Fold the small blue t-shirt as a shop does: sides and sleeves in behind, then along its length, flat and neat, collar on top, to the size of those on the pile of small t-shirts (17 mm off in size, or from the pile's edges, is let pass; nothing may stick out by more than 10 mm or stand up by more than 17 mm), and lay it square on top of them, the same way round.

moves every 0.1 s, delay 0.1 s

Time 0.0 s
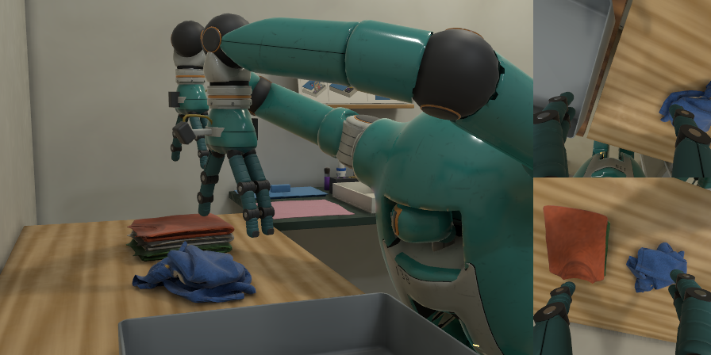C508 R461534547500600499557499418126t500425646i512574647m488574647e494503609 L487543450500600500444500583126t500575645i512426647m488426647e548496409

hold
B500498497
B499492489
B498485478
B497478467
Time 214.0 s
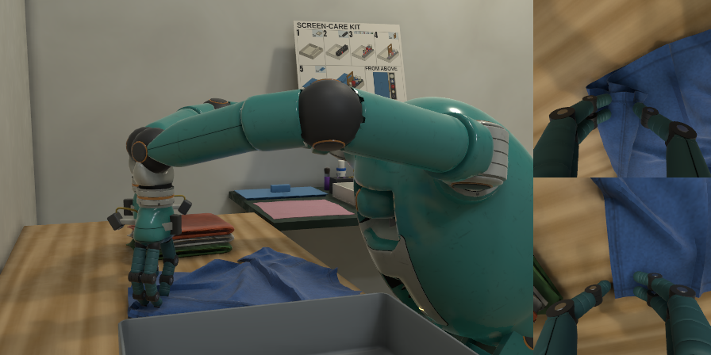C508 R442585529500600501506501400030t500476645i512523647m488523647e470517597 L455583483500600500530500595029t500524646i512478646m488477646e519509448

hold
Rm500501500
hold
Rt500504500i500496500m500497500 Lt500495499i500504500m500503500
Rm500496500 Lm500504500
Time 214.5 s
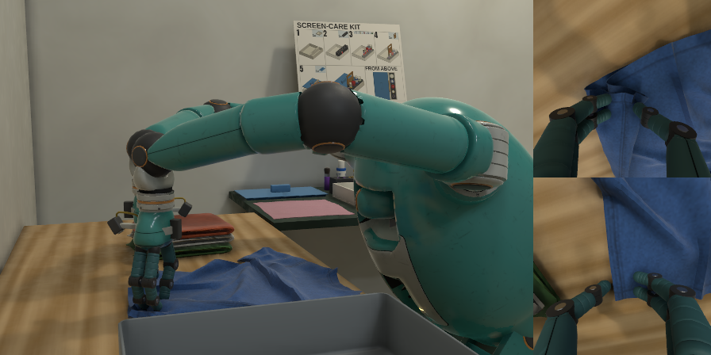C508 R442586529500600500506500400029t500477645i512523646m488522646e470517597 L455584483500600500530500595028t500523646i512478646m488478646e519509448

Rt500505500i500496500 Lt500495500i500504500
Rt500505500i500496500m500496500 Lt500496500i500505500m500504500
R500501500t500504500i500496500m500496500 Lt500496500m500504500
Rt500504500i500496500 Lt500495500i500505500m500504500
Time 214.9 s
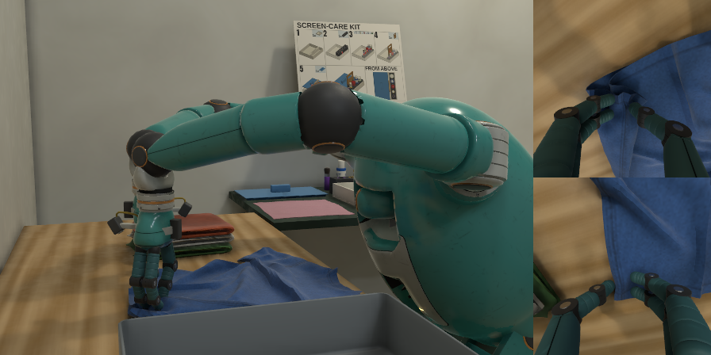C508 R442586529500600500506500400018t500483645i512518646m488518646e470517597 L455584483500600500530500595017t500517645i512484646m488483646e519509448

Rt500504500i500496500m500496500 Lt500496500i500505500m500504500
Rt500504500i500496500 Lt500496500i500505500m500504500
Rt500504500i500496500m500496500 Lt500496500i500505500m500504500
Rt500504500i500496500m500496500 Lt500496500i500505500m500504500
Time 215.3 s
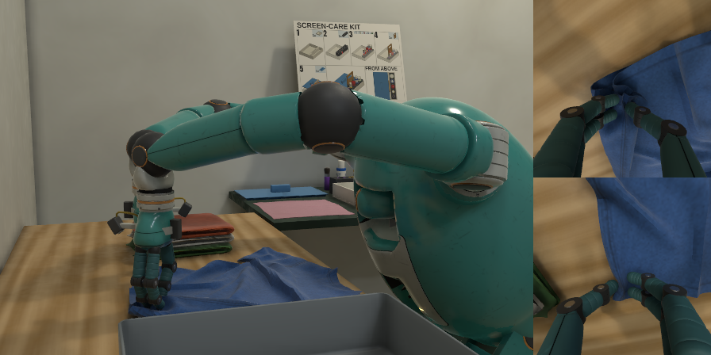C508 R442586529500600500506500400009t500487645i512513646m488514646e470517597 L455584483500600500530500595006t500512645i512489647m488487646e519509448

Rt500504500i500496500 Lt500496500i500505500m500504500
Rt500504500i500496500m500496500 Lt500495500i500505500m500504500
Rt500504500i500496500 Lt500495500i500505500m500504500
Rt500505500i500496500m500496500 Lt500495500i500506499m500505500
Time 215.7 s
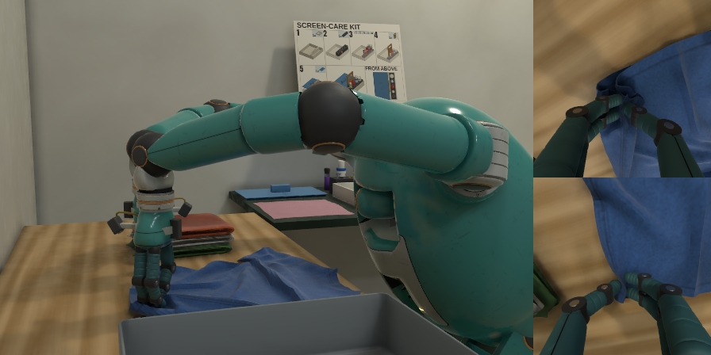C508 R442586529500600500506500400001t500492646i512509646m488510646e470517597 L455584483500600500530500595000t500508646i512492648m488490647e519509448

Rt500505500i500496500m500496500 Lt500498499i500508499m500505500
Rt500506499i500495500m500496500 Lm500506500
Rt500506499m500495500 Li500504498m500507499
Rt500502499i500498500m500495500 Li500505498m500503499
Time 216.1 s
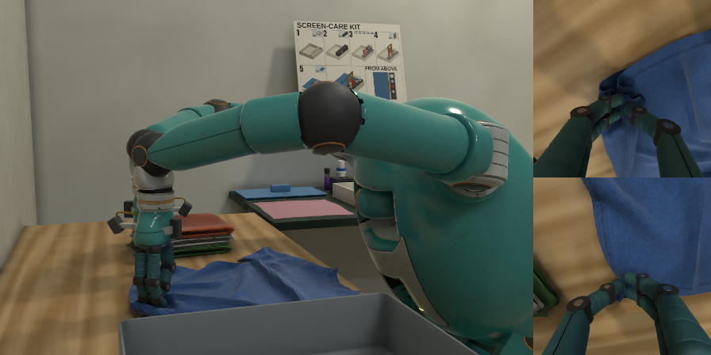C508 R442585529500600500506500400000t500494647i512508648m488508647e470517597 L455584483500600500530500595000t500510647i512495648m488494648e519509448

Ri500499499m500494500 Lt500489496i500509496m500506497
Rt500504498i500497499m500498499 Lt500484493i500514494m500510495
Rt500511496i500493497m500494497 Lt500480490i500517492m500514493
Rt500516492i500488495m500490495
Rt500520489i500485493m500486493
Rt500519490
R500502500m500487494
hold
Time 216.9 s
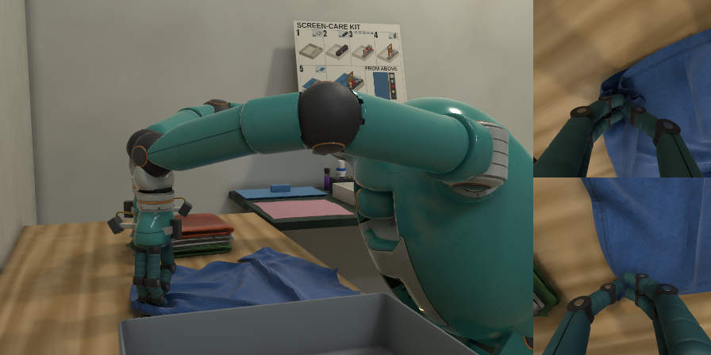C508 R442586529500600500506500400000t500495646i512508647m488507647e470517597 L455584483500600500530500595000t500509646i512495648m488495647e519509448

hold
R500502499
hold
hold
R501502499
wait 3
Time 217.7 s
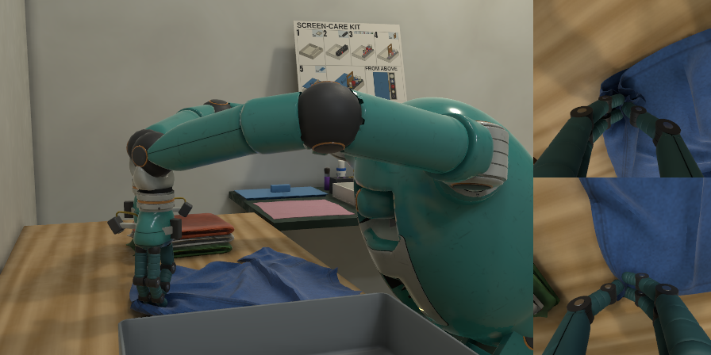C508 R442586528500600500506500400000t500495646i512508647m488507647e470517597 L455584483500600500530500595000t500509646i512495648m488495647e519509448

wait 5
R500498499500499499500 L500494499500498500500
R499494499500498499500 L500488499500495500500
R499490499500498500500 L500485498500494500500
R499489500500498501500 L500486498500494500500
R499489500500497500500 L500487496500494500500
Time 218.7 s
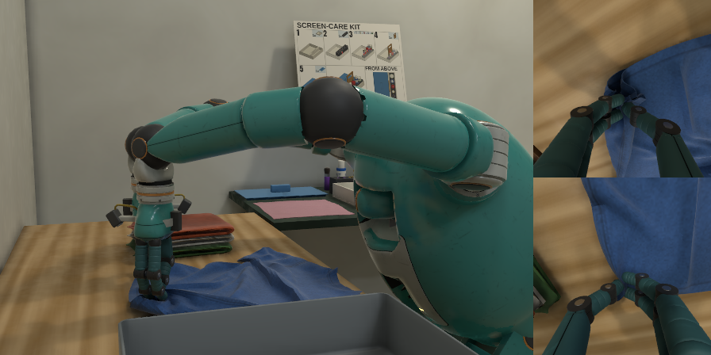C508 R442583528500600501509501400000t500495646i512508647m488507647e470516596 L455579482500600500523500597000t500508646i512495648m488495647e520507448

R499489499 L501489495500494500500
R500489499500498500500 L501489495500494500500
R500489500500497500500 L501490495500494500500
R500489500500497500500 L501490494500493500500
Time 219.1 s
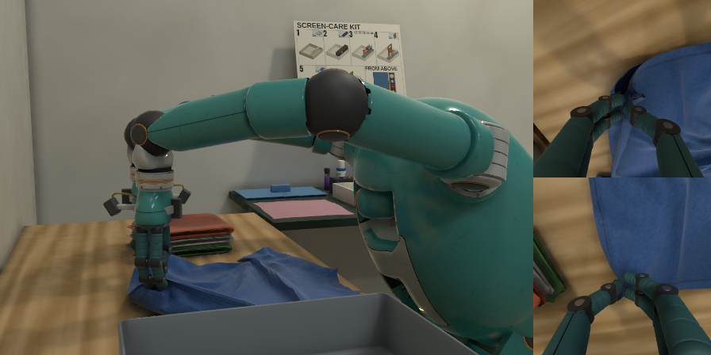C508 R441578528500600501512501401000t500495646i512508647m488507647e470514596 L456574480500600500515500599000t500508646i512495648m488495647e522504447

R500489500500497500500 L501491492500491500500
R500489500500497500500 L502492490500490500500
R500489500500496500500 L503493489500490500500
R501489500500496500500 L503493487500490500500
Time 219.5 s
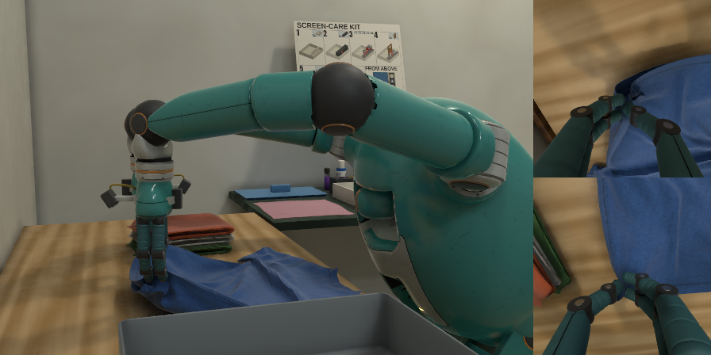C508 R441573528500600500517500401000t500495646i512508647m488507647e471512596 L456571477500600500501500600000t500508646i512495648m488495647e524503445

R501488500500497500500 L503493486500490499500
R501488500500497500500 L504493484500490499500
R501489500500497500500e502492500 L504494485500491500500
R500493500500498500500 L502497490e506495496
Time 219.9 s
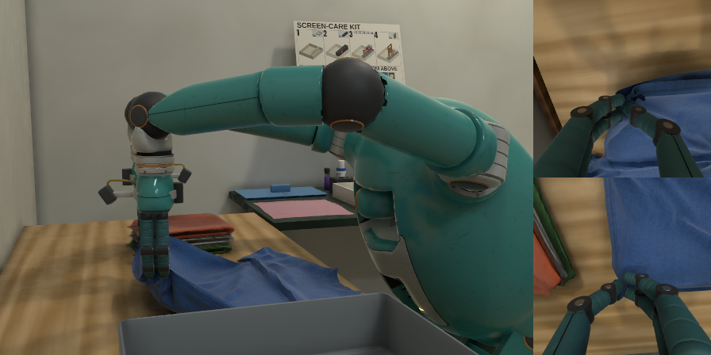C508 R442568528500600500522500402000t500495646i512508647m488507647e471509596 L458568470500600500487500599000t500508646i512495648m488495647e527501442

L501499496500498500500
hold
R500502501
hold
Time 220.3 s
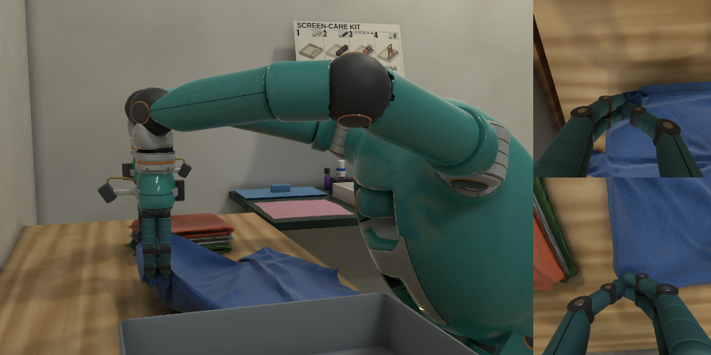C508 R442567528500600500523500403000t500495646i512508647m488507647e472508596 L458567469500600500483500599000t500508646i512495648m488495647e527500442

hold
hold
hold
hold
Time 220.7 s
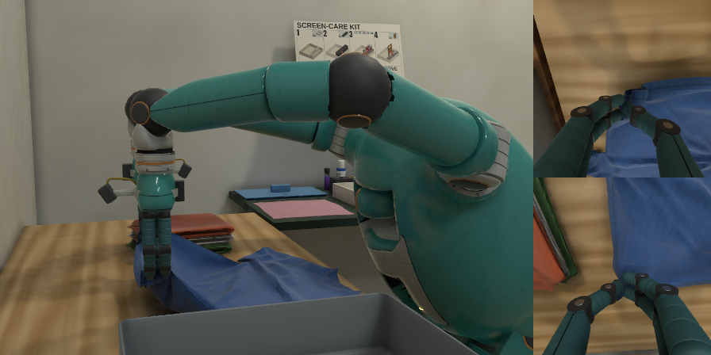C508 R442567528500600500523500403000t500495646i512508647m488507647e472508597 L458567469500600500483500599000t500508646i512496648m488495647e527500442

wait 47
R503493501 L503494499500499500500
R505487502 L505487498
R506484502 L507484498500499500500
R506484503 L508484497500498500500
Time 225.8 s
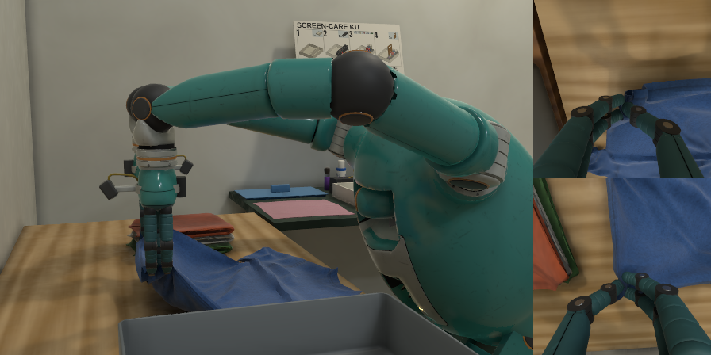C508 R443564529500600500523500403000t500495646i512508647m488507647e472506598 L460564468500600500482500598000t500508646i512496648m488495647e529498441

R507484503 L507485497
R507485502 L506484497500499500500
R506485502 L507484497500498500500
R506484503 L507485498
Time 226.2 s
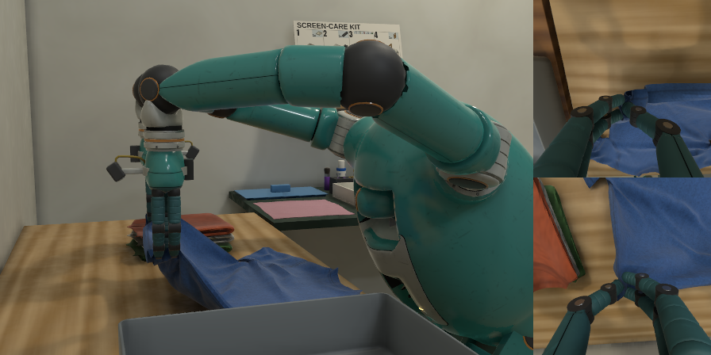C508 R446557530500600500523500403000t500495646i512508647m488507647e473503599 L463557467500600500480500598000t500508646i512496648m488495647e533495439

R506484503 L507485498500499499500
R506484503 L507484497500498499500
R506485502 L507484497
R506486502 L507486498500499500500
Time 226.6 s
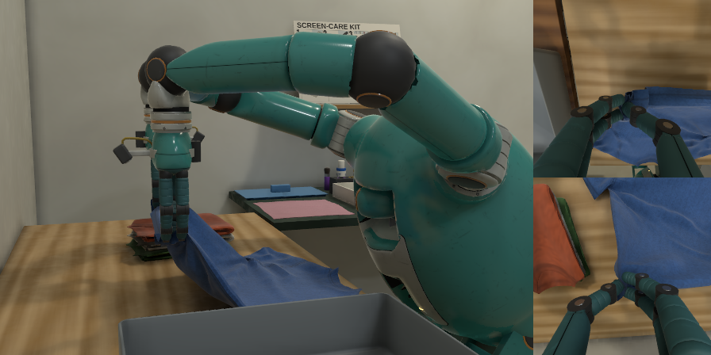C508 R449550531500600500523500403000t500495646i512508647m488507647e474500601 L466550466500600500477500597000t500508646i512496648m488495647e535493438

R504491502 L504491499500499500500
L501497499
hold
hold
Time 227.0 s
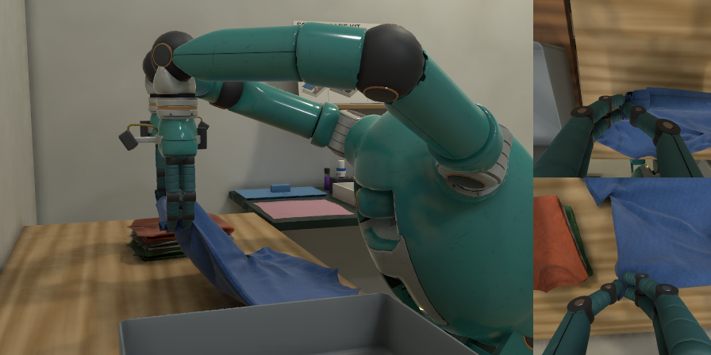C508 R450547531500600500523500403000t500495646i512508647m488507647e474499601 L467547465500600500476500597000t500508646i512496648m488495647e536492438

hold
hold
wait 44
R494505498 L495505497
R488510496 L489510493
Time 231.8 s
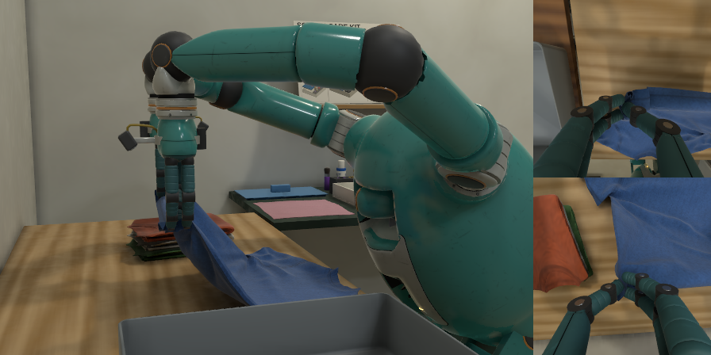C508 R449548531500600500523500403000t500495646i512508647m488507647e474499601 L466548465500600500476500597000t500508646i512496648m488495647e536492438

R485513495e499505492 L486513491
R486514495 L486514492
R487514496 L487514494
R487516497 L487515495
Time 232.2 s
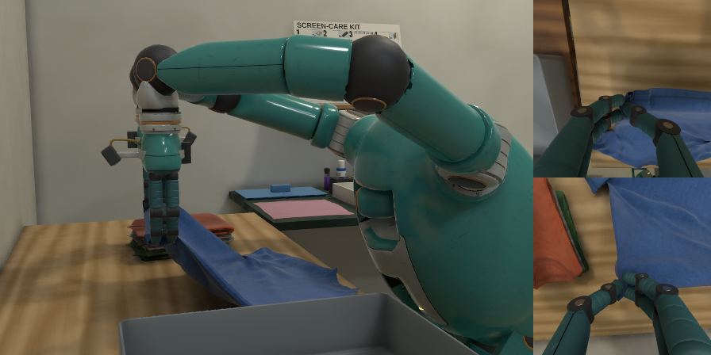C508 R443554529500600500523500403000t500495646i512508647m488507647e473502597 L460554462500600500476500597000t500508646i512496648m488495647e532496440

R487516497500500501500 L487517495499500501500
R487518497499500502500 L487518495499500502500e492506505
R488519497 L487519496
R488520497 L488520497500500502500
